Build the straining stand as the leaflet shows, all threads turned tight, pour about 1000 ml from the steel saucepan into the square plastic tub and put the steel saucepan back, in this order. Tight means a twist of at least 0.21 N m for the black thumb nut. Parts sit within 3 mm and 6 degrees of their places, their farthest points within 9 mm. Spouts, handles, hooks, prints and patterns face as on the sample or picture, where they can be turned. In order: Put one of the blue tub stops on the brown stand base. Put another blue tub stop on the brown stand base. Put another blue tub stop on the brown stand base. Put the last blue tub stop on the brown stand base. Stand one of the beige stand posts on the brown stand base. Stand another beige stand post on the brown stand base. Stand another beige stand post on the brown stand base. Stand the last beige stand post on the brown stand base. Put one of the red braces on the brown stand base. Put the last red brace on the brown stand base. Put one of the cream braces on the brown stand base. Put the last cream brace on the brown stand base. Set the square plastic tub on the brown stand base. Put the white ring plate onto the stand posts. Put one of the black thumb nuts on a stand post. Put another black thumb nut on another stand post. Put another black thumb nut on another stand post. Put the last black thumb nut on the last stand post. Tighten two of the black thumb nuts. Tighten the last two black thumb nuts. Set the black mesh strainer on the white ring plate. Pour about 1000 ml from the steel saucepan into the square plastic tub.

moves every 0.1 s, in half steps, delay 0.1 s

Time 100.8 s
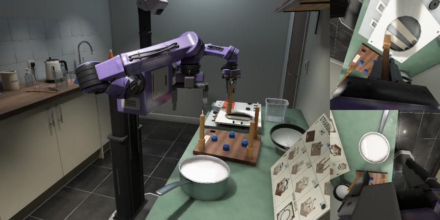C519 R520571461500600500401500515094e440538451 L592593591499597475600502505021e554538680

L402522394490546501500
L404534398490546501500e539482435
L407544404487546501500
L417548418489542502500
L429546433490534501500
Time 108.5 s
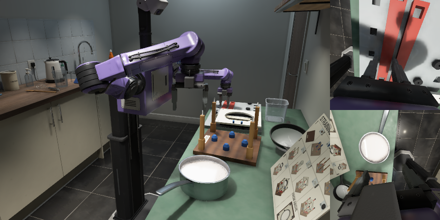C519 R520571461500600500401500515094e440539451 L602635662500600500594500465039e526582698

hold
L500506500e499508497
L500512500
L499516502
L500518500502500501461
hold
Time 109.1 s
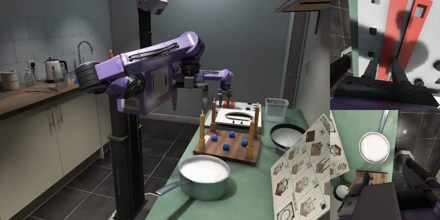C519 R520571461500600500401500515094e440538451 L602637662500600500594500465039e526583697

L504508498
L503506499
hold
hold
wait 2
L500506500500500500510
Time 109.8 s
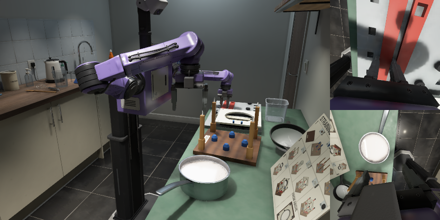C519 R520571461500600500401500515094e440539451 L602637662500600500594500465031e526583697

L500506500500500500504
L502504501500500500460
hold
hold
hold
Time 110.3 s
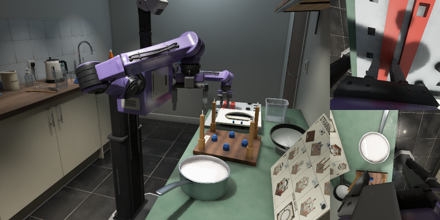C519 R520571461500600500401500515094e440538451 L602638662500600500594500465031e526583697

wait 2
L504490512
L508478524
L510454525
L506434513500502500500
L499424480500510500500
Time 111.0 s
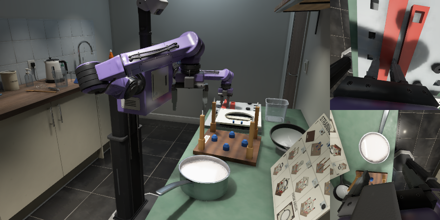C519 R521571461500600500401500515094e440538451 L603635664500600500594500465031e526582697

L491426444500520500500e521474501
L483430408500530500500e535466497
L478432386500536500500
L474434374500538500500
L472436370500540500500
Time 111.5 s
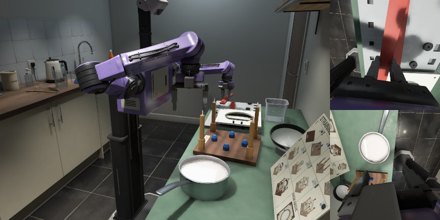C519 R520571461500600500401500515094e440539451 L602621653500600500588500452031e531576697

L471436367499540502500
L468436368499540502500
L467436367499540502500
L464438367500540500500
L464440367500540500500
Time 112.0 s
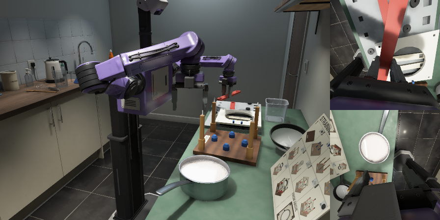C519 R521571461500600500401500515094e440538451 L596607627500600501571501430031e545559692

L461440368498542499500
L458440369497542501500
L457442368497542501500
L457444368497540501500
L455446366497540501500e539428395
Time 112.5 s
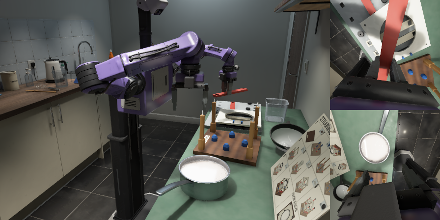C519 R521571461500600500401500515094e440538451 L588595600500600501548501412031e557537677

L453448365497542501500e534438391
L452454364499542502500e531448385
L453462363497542501500e526456379
L452472360497542501500e523466372
L452482357497542501500e518476369
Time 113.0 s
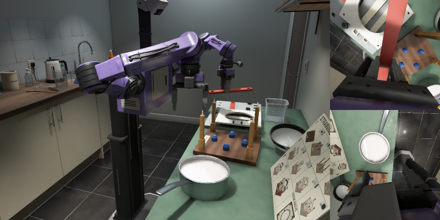C519 R520571461500600500401500515094e440539451 L579585573500600501520501402031e564524655

L453490355498540499500e513486366
L454496357498540499500e508496362
L454500357498540499500e501506362
L454504357497540501500
L454508357497540501500
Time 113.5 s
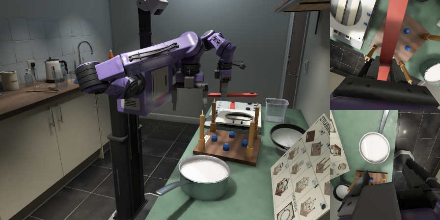C519 R520571461500600500401500515094e440539451 L571583547500600501495501400031e567521627

L454512357497538501500
L455516359496538500500
L458520373496534500500e465542380
L464520394497528498500e467544400
L478514431498518499500e476532434
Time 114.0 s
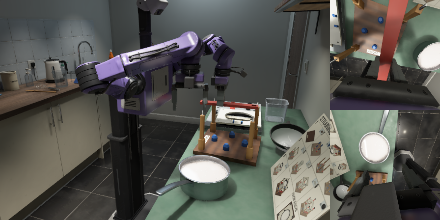C519 R520571460500600500401500515094e440539451 L561586516500600501465501406031e562526599

L491506463
hold
L501500498
hold
hold
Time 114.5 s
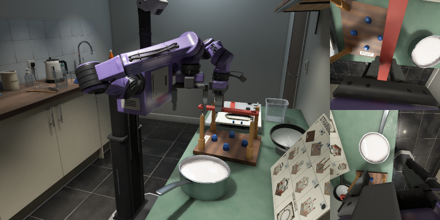C519 R520571461500600500401500515094e440539451 L558587507500600501458501409031e558530590

L501510498
L501522498
L501536498
L500542500497500501500
L500538500
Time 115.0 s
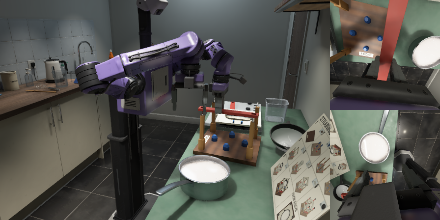C519 R520571461500600500401500515094e440539451 L558590506500600501458501409031e559531590

L501530503
L500524500
L500520500
L500514500
hold
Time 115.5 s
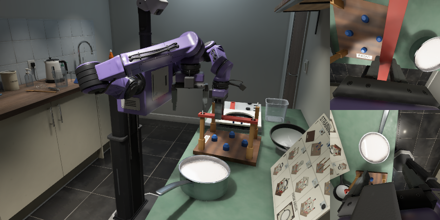C519 R520571461500600500401500515094e440539451 L558597506500600499458499409031e560533590

hold
hold
hold
hold
L500528500
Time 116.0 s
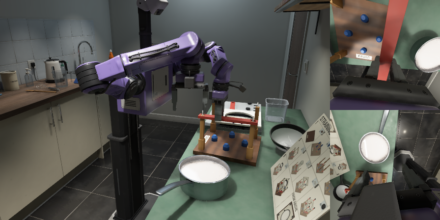C519 R521571461500600500401500515094e440539451 L558598506500600499458499409031e561534590

L500560500
L500590500e513544491
L500600500e514550490
L499600502e512552489
L499594502e508544488
